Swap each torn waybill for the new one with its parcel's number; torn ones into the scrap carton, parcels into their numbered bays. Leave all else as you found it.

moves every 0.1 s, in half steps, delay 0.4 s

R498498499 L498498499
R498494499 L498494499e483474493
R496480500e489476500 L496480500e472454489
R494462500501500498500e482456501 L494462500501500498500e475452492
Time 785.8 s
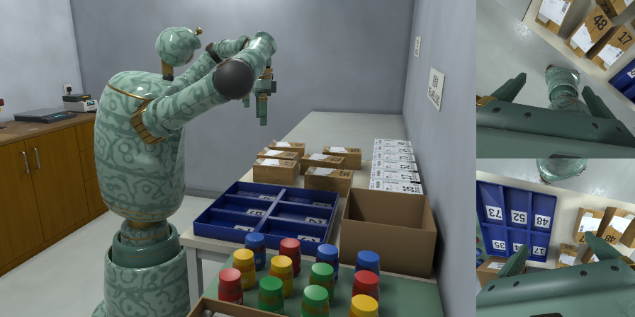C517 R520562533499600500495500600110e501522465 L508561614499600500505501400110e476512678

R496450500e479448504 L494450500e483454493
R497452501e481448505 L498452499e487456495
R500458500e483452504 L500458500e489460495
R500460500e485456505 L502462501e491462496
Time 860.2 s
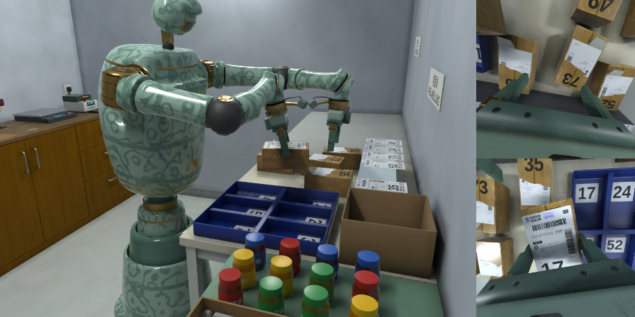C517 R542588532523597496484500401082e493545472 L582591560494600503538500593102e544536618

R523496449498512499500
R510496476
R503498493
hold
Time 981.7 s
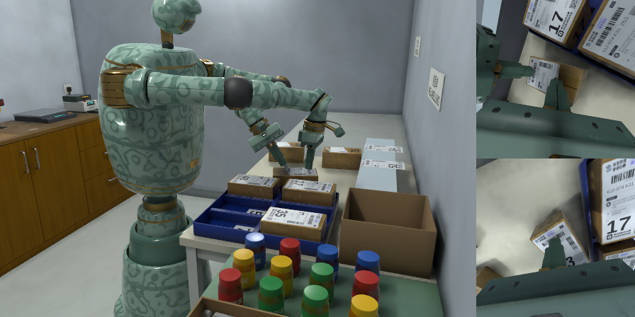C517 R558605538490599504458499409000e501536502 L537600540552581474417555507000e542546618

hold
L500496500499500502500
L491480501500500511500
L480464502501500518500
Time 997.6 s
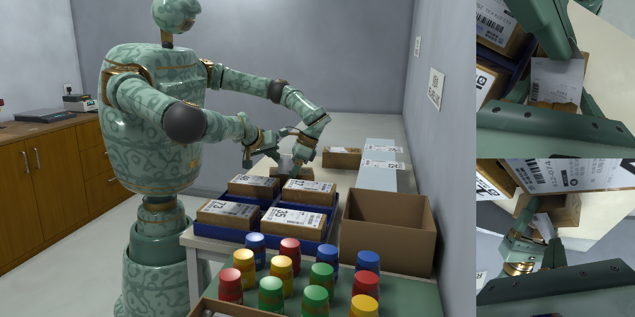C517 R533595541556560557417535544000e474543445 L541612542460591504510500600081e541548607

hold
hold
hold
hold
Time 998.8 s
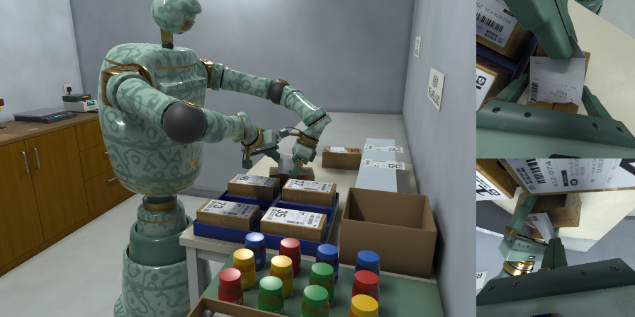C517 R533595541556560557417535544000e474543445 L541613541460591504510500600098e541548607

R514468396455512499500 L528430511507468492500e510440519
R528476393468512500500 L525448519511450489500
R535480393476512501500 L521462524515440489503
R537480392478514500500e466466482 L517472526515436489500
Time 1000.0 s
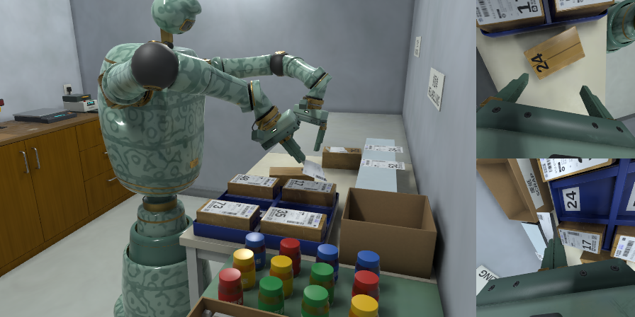C517 R546579482561579496425560528000e462513438 L554586552480598497425486565101e543522621

R565522436491506494500e533520515 L515486526509432495500
R570532451494504493500e541526521 L515488526508432497500
R572538462496500494500e546534525 L515488526506432496503
R572542467499500493500e547542528 L515488526506432496500
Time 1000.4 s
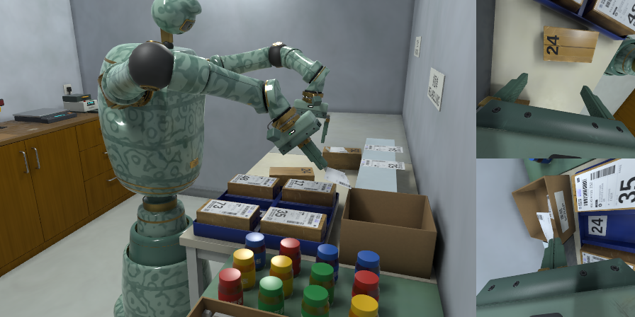C517 R556578461561577481428564526000e461513437 L558583558487599498403487519104e542514625

R557530478499500493500e537532526 L515488526504432495500
R525514493 L514490525503432497500e492488519
R506502502 L514490525503432497500e494496519
L514492523502432496500e496502520
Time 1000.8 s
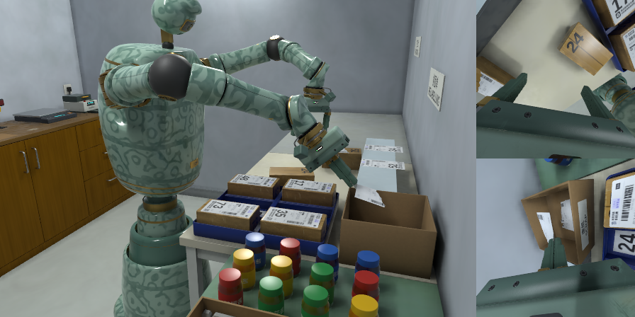C517 R571585450564574477430568525000e470518441 L562580563492600498406491467107e540508629

L516494524502432496500e495502522
L516494524502432496500e494498521
R499498502500500500540 L516492524500432496500e492494519
R497498501 L516492524500432496500e494500521
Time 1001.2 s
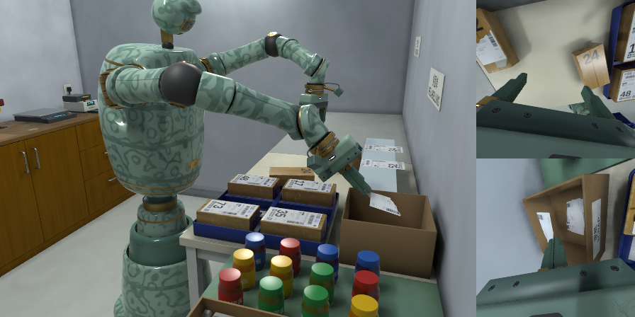C517 R577588448565572477432569524000e474523444 L565578569495600498435495424107e538504633

L514494523502434496503e496502516
L514494523502438496500e497502514
L510494517501452498500e497504512
L504496510500472500500
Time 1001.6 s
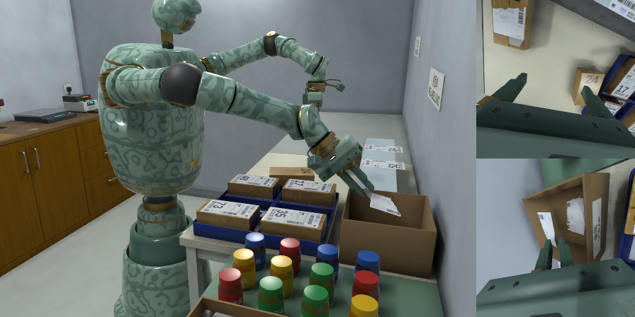C517 R577589448565572477432569524030e474523444 L569577574500600497482497402107e537504637

L502498505500490500500
hold
L498500499501500498500
L498500499
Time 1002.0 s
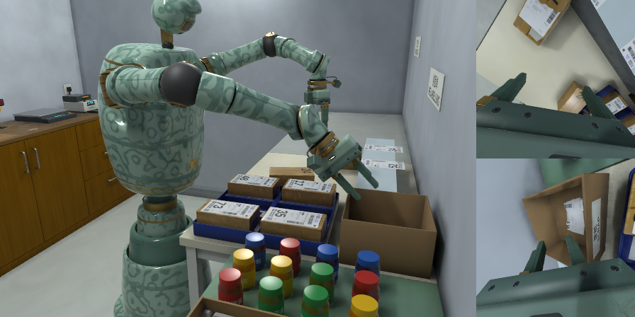C517 R576589448565572477432569524040e474523444 L572576578503600498522498403110e536505640

L498498499500500500500
R479488504497496503500 L496498526502488501500
R443466513493488512500 L488500571506466502500e480506554
R423456529487474521496 L482498603507452503500e472514575
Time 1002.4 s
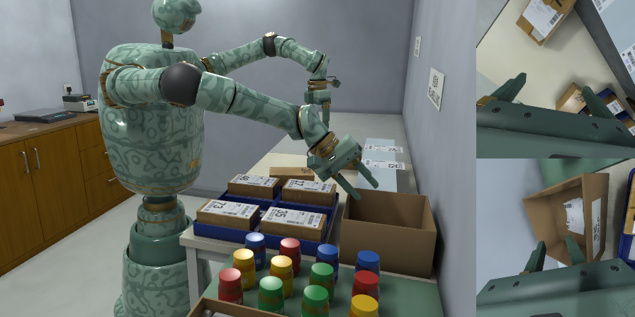C517 R576589448565572477432569524040e474523444 L572576578503600499525498403110e536504641

R429462547484462524500 L480500613507448503500e465520581
R448478559483454526493 L483502612509446504500e465532576
R467494566483448526500 L483502610509446504500e459532574
R480502570484446524495 L483500612509446504500
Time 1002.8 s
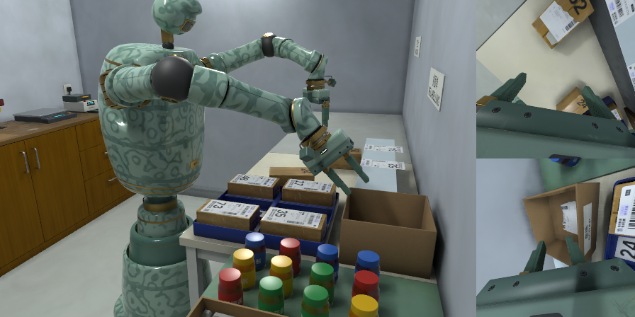C517 R569584450562575478427566517040e470519442 L571576588502600502541501409110e534505646

R488504573485446522500 L483498612509446504500
R490508572485446522494 L481500611509446506500e457532554
R492510572487446521500 L481502611510446506500
R491510570487446521495 L486502587509460504500
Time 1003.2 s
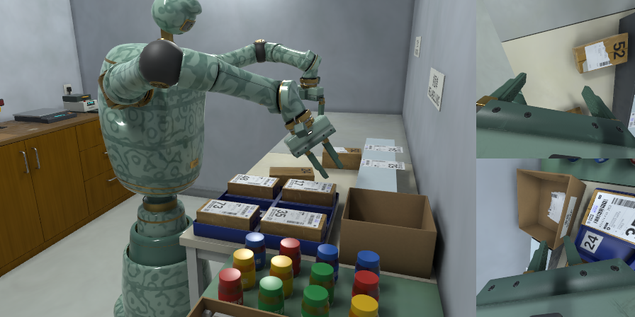C517 R559580463554584489416551481027e466512440 L567576612498600508573507432110e526511663

R492506568485446520500 L492498540504480502500
R490508567485446520495 L496498509
R493508566485448520500
R493508566485448520497e544500550
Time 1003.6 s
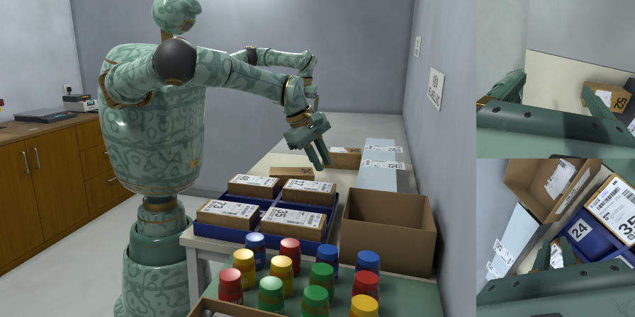C517 R557582479542591499425534443016e472511445 L564577635491599512593513466110e515517676

R490508567485446520500
R491506563485448520495
R492506557486452518500
R495504545490464513500
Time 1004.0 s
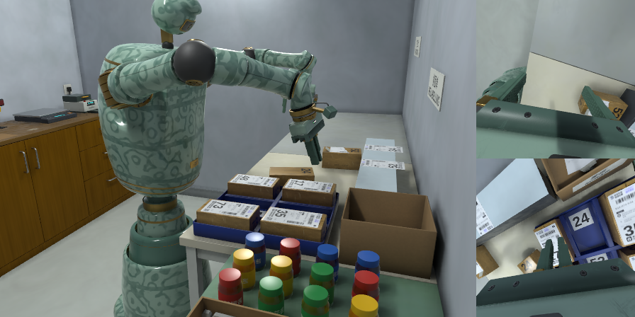C517 R556584493526596503450516415006e480512453 L563576638490599513595513471110e513518678

R496502526494478509500
R498500510
R499500502500498500500
hold
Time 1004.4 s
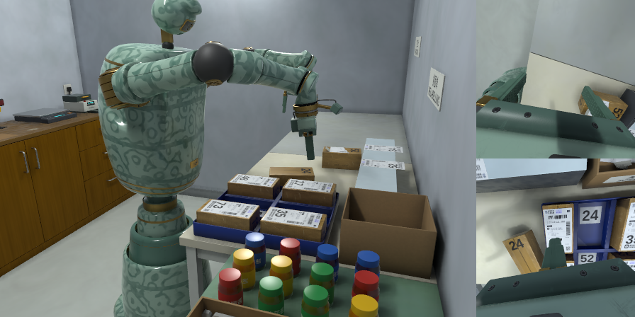C517 R554586507511599500485502401000e489513464 L563576638490599513595513471110e513518678

hold
B500501498
B499503490
B499505478
B499508467
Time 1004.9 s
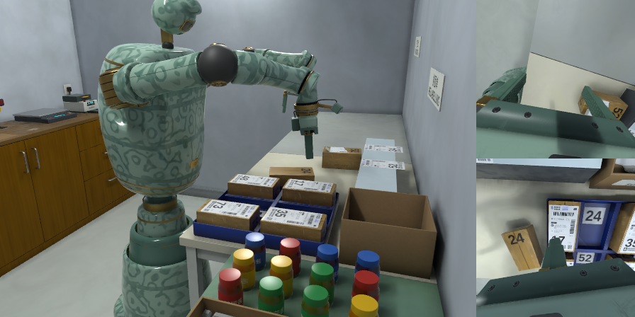C517 R554586509509600499491500400000e492514468 L563576638490599513595513471110e513518678

B498511457
B498514447
R497498501 B498516439
B497518433
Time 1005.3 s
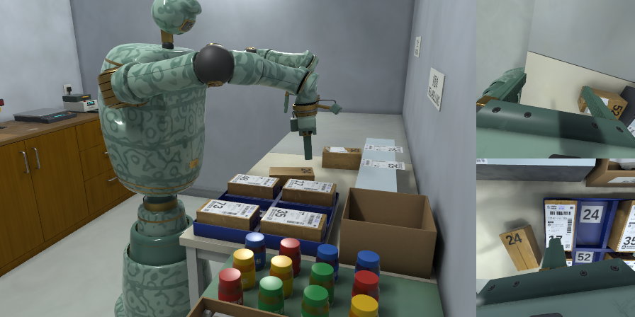C517 R552586506509600499488500401000e488514467 L566576635490599513594513468110e517518676

B497519428
B498519425
B498520423
B497520423
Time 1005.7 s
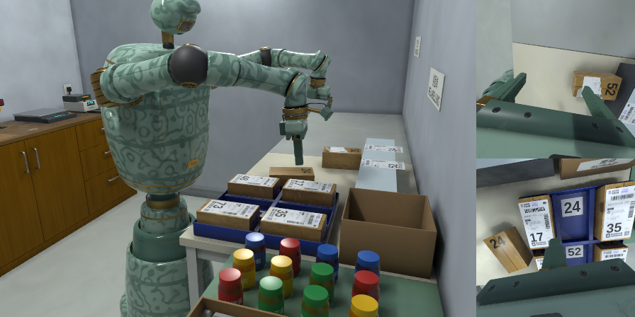C517 R543586493508600498473500404000e474514464 L576576618492599514588513454110e534518666

B497519425
B498518430
B498517434
B498516441
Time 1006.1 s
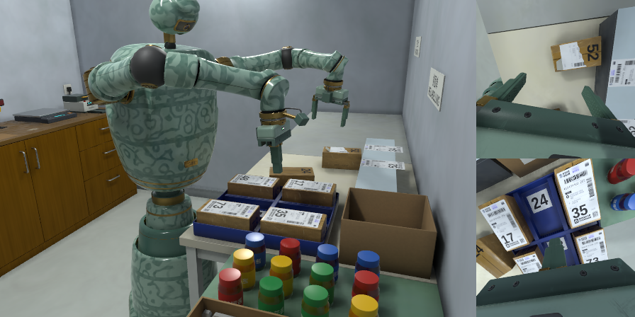C517 R525586477508600496451500413000e451514464 L586576591496599516575513435110e556518647

B498513450
B498511459
B498508469
B499505480
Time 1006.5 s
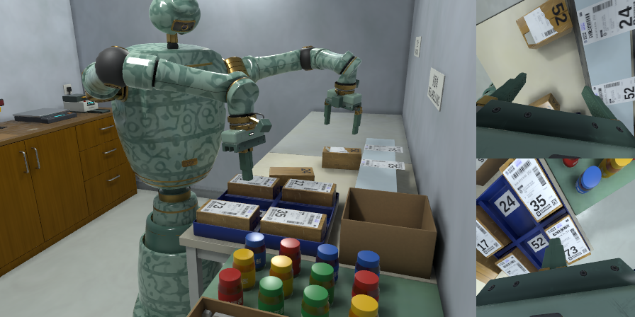C517 R505586465507600494434500425000e431514469 L590576563499599516559514420110e573518625

B500502491
hold
hold
L533504526503484499500
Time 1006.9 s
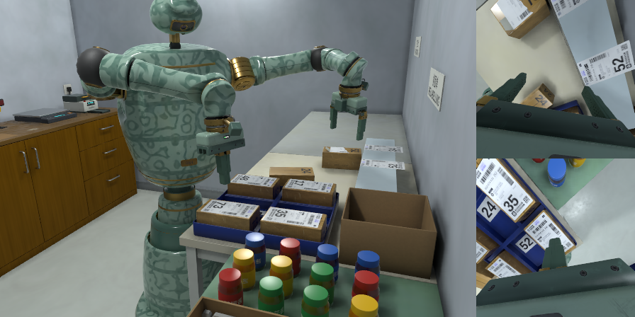C517 R493586461506600493424500435000e419514475 L589576547501599516548514413110e581518610

L568508551505468498500
L580510563506462496500
L578510562506460496500
L577508559506460496500
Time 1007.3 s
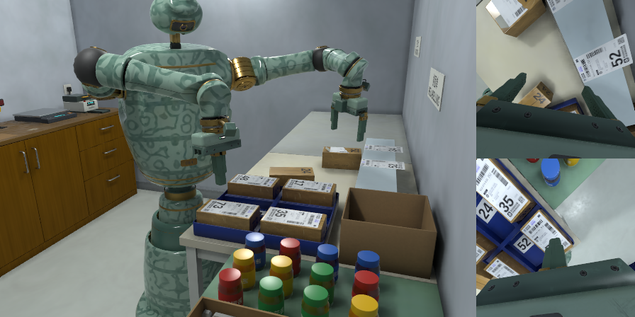C517 R491586460506600493423500436000e418514475 L589576545502599516547513413110e581518608

L579508560508462497500
L579510560508462497500
Re502500501 L577512559506462496500e502510490
L573518549506466496500
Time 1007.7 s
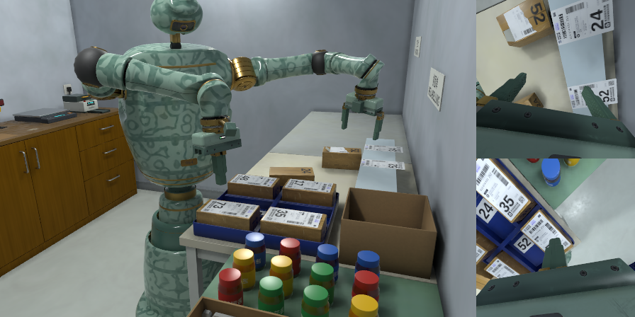C517 R491586460506600493423500436000e418514475 L605579557499598520568515429110e581522614

L567528536506474496500
L557538514504486495500
L542546498
L524534495
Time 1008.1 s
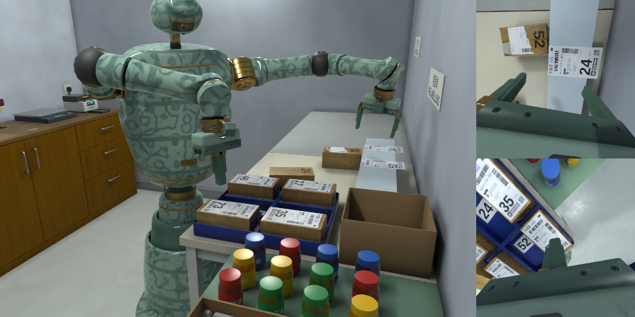C517 R491586460506600493423500436000e418514475 L622581569494597523586517452110e581524613

L508516497
hold
hold
L500500500
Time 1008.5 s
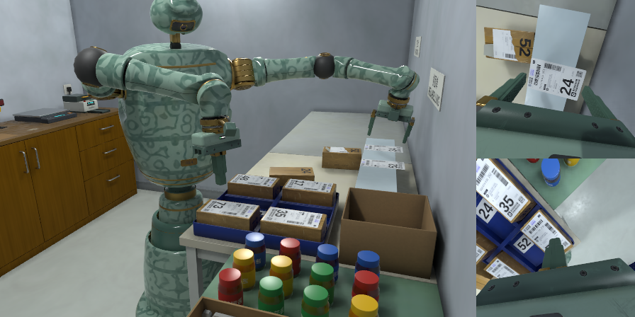C517 R491586460506600493423500436000e418514475 L635589573492596525592517464110e582525603

hold
hold
hold
L498506499501500503500
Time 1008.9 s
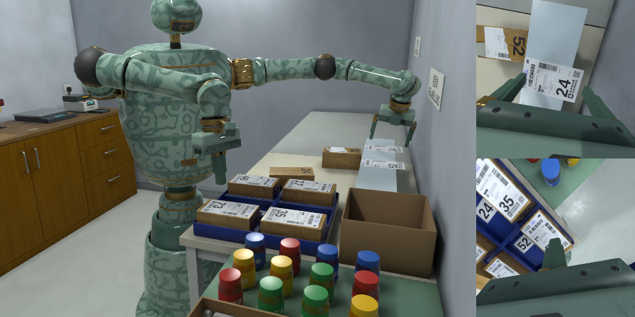C517 R491586460506600493423500436000e418514475 L636591573493596525592517464110e583525602

L499512497500500504500
L500516500502500505500
L497516501502500505500
L495518502502500505500
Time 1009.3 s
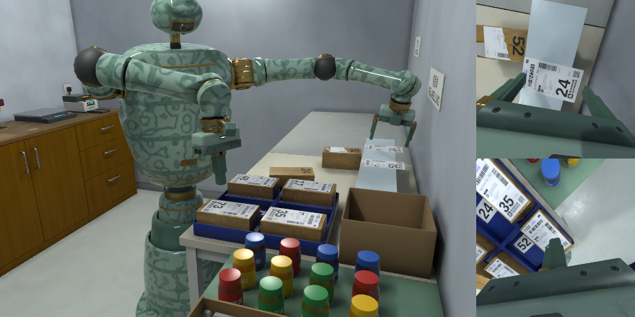C517 R491586460506600493423500436000e418514475 L636592573492596525592517464110e583526602

L495518502502500505500
L492518503502500505500
L492516503502500505500
L494510504
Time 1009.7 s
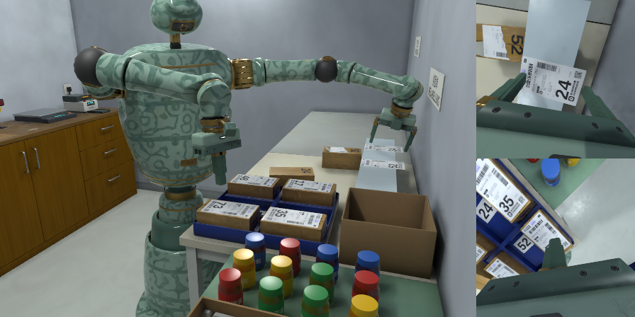C517 R491586460506600493423500436000e418514475 L635596572488596527591521464110e583527597

L497500501499500502500
L497488501
L497480501
L497476501
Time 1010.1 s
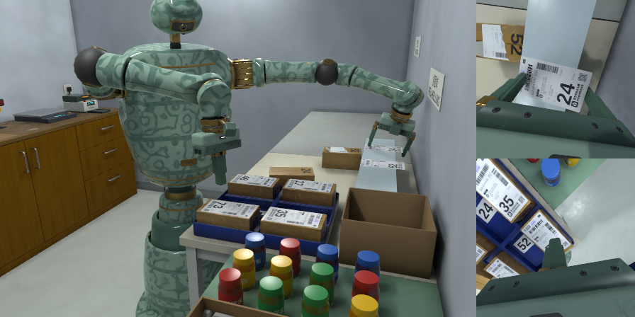C517 R491586460506600493423500436000e418514475 L634600573485595529590525465110e583530595

L497474503
L495474502
L490476503
L485478505501500498500
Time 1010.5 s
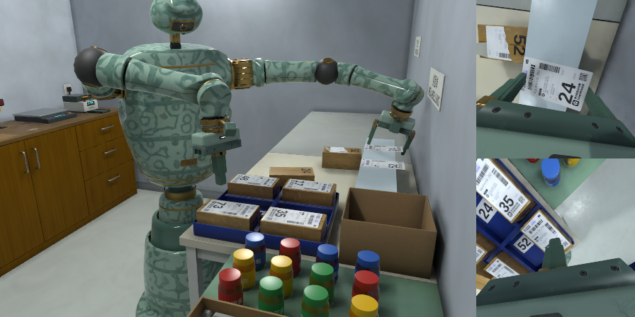C517 R491586460506600493423500436000e418514475 L634596573484595528590526465110e583528596

L482478508500500496500
L479484509498500495500
L478490511497498492500
L479494509496498490500
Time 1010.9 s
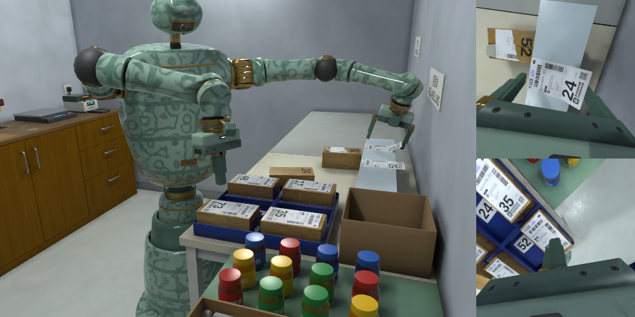C517 R491586460506600493423500436000e418514475 L632592573485595528590525464110e583526599

L483498506496500490489
L497502501
L513502494499500497477
L520504493
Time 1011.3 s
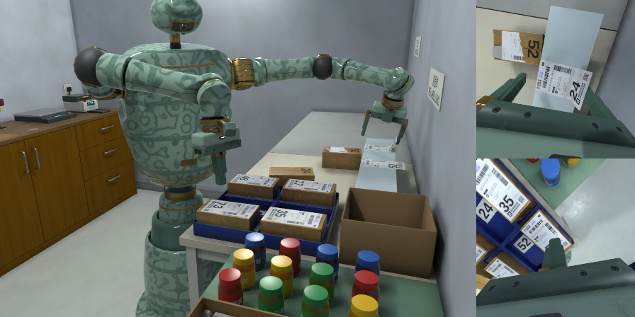C517 R491586460506600493423500436000e418514475 L628589575490596526592519465110e582525609

L523502492498500499478
L522502494499500497500
L521502491499500497478
L520502493
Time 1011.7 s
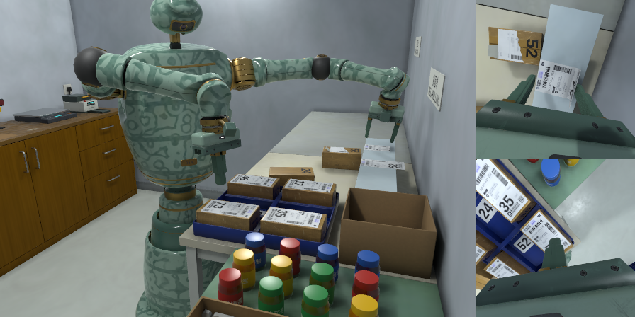C517 R491586460506600493423500436000e418514475 L629589575494597525592515464077e581526614

L520502493499500497478
L520502493
L520502493
L513500494501502498500
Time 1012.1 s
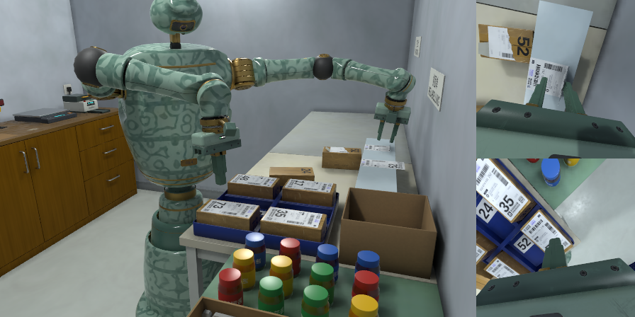C517 R491586460506600493423500436000e418514475 L633590573495597524592514464033e582526608

hold
hold
L497498501498500499489
hold
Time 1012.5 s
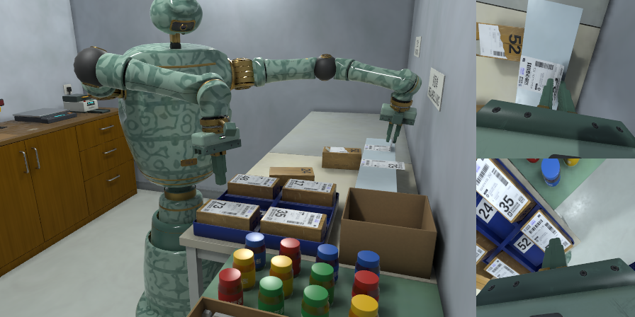C517 R491586460506600493423500436000e418514475 L638591571496597524592513464011e583526602

hold
hold
hold
hold
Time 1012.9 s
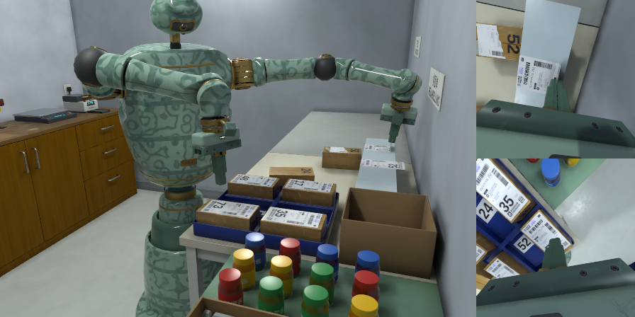C517 R491586460506600493423500436000e418514475 L638591571497597523592512464000e583526602

hold
hold
L494478504
L486456507
L477448510
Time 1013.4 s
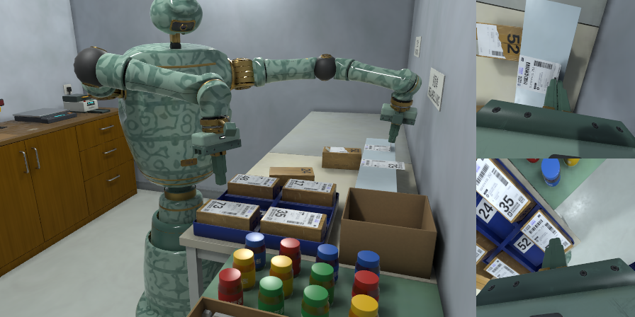C517 R491586460506600493423500436000e418514475 L638591571497597523592512464000e583526602

L474450511
L479442509
L481432505
L475424498499508502500
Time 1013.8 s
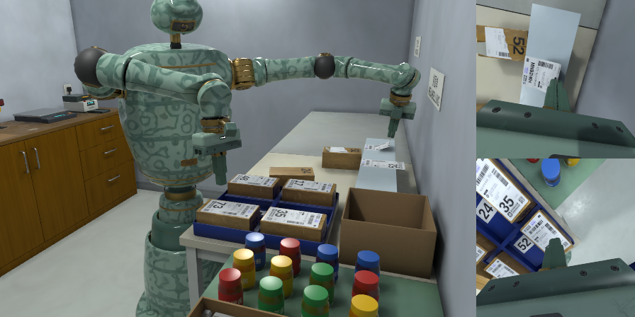C517 R491586460506600493423500436000e418514475 L636585572497597523592512463000e582524605

L465426490497518503500
L449450471494536504500
L436478455491554505500
L430492450491562505500
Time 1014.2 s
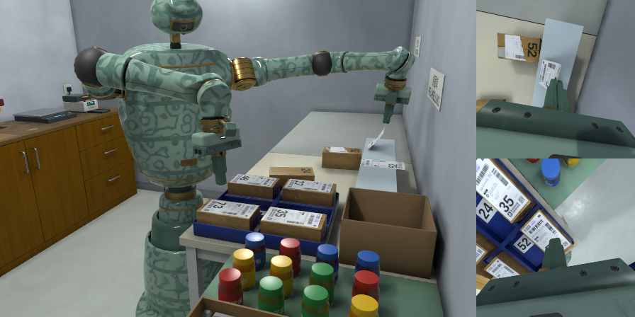C517 R491586460506600493423500436000e418514475 L631571573497597523592511462000e581522611

L428496449490564504500
L427498447489564506500
L427498447489562506500
L427496447489562506500
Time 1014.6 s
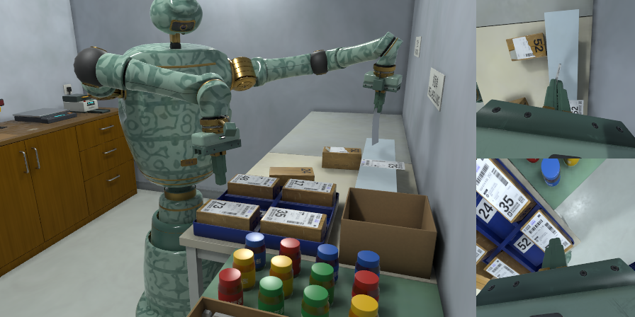C517 R491586460506600493423500436000e418514475 L620562566502598518575510435000e580522616

L427496447489564506500
L425498446492564503500
L423498445493564501500
L423500445494564500500
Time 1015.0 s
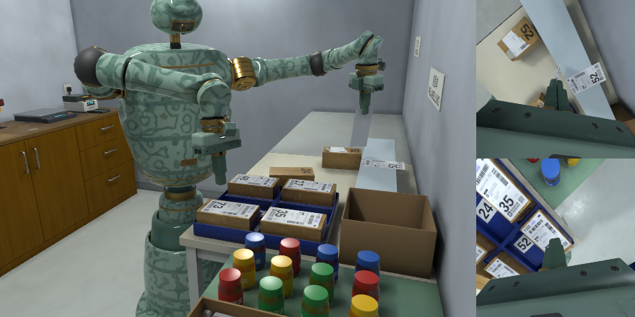C517 R491586460506600493423500436000e418514475 L604561555506599508537506407000e580523618

L423502445497564497500e503478467
L423502445499564493500
L423502445499564491500
L423504445500562489500
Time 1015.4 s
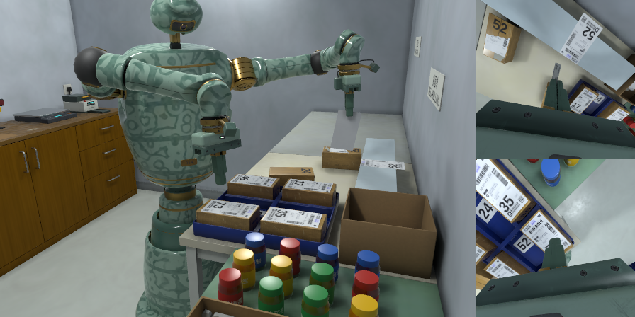C517 R491586460506600493423500436000e418514475 L588561544507600500490501401000e581522615

L423504445500562489500
L423504445500562489500
L425504446499562487500
L427504447499562487500
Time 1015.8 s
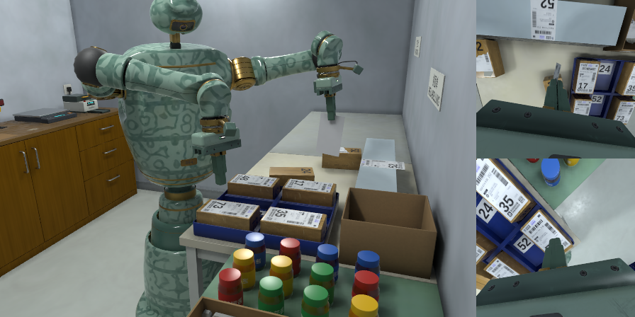C517 R491586460506600493423500436000e418514475 L572562532512599495445503417000e581517606

L429504447499562487500
L430506448496562483500
L433508451495560481500
L436508455495558481500
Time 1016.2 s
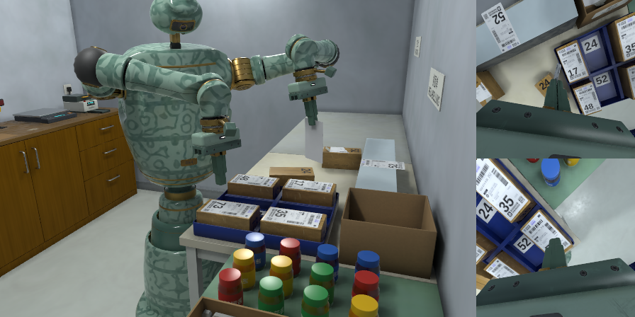C517 R491586460506600493423500436000e418514475 L555563520518598489413510451000e581513592

L438508455493558480500
L439510458492560477500
L442510457492558477500
L442510457492558477500
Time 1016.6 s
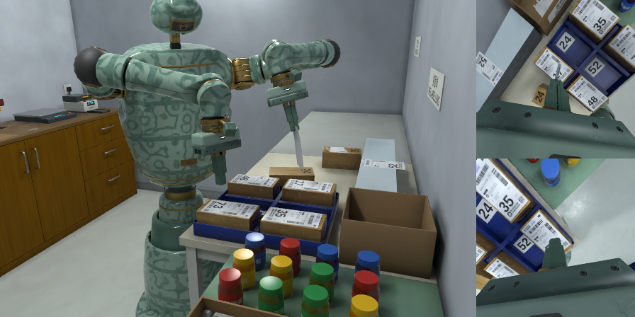C517 R491586460506600493423500436000e418514475 L540564509523595477403522495000e578513577

L439510458492558477500
L439510460492558477500
L439510460491554479500
L450508464494536487500
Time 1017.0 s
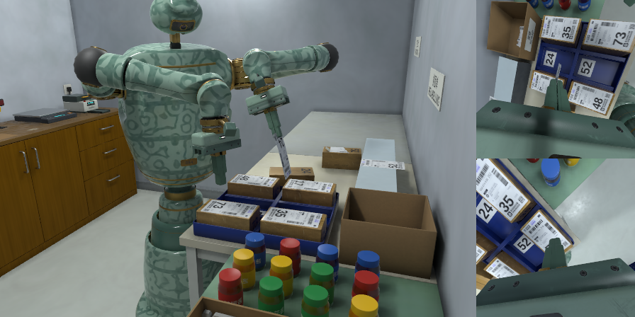C517 R491586460506600493423500436000e418514475 L527567499525589462415539535000e573515564

L462508472496516494500
L476504484
L490502494500502500500
L496500498
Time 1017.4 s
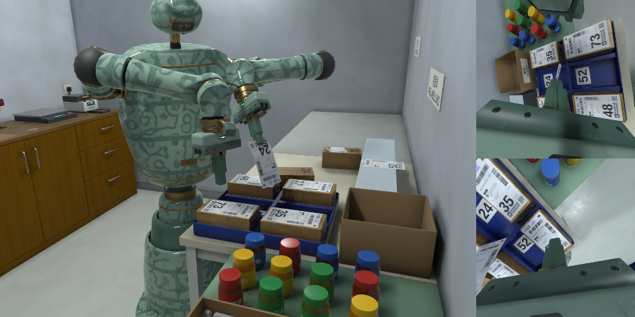C517 R491586460506600493423500436000e418514475 L514569490519583447443553562000e568521554

hold
hold
hold
B500499505
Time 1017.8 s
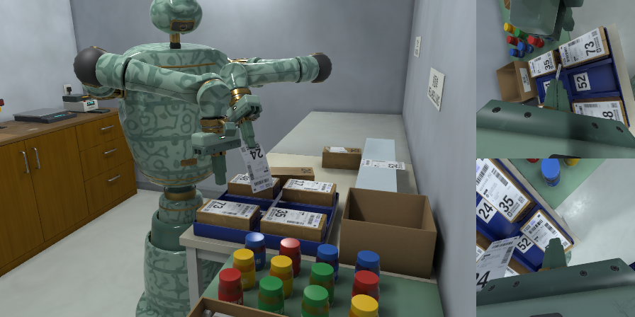C517 R491586460506600493423500436000e418514475 L509570487518582446447554565000e565522549

B501496516
B501493528
B502490539
B503488548
B503486557
